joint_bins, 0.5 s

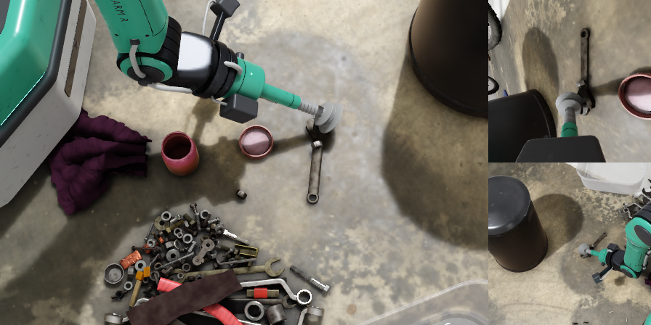R joints 8 76 34 69 -9 -49 90, 608 -47 26, 78 1 -62, -62 -1 -78, 40. Torso joints 114. Camera 570 -417 895, -8 32 -94, 99 9 -5

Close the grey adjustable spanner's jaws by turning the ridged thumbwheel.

133 109 132 144 123 126 128 255 128
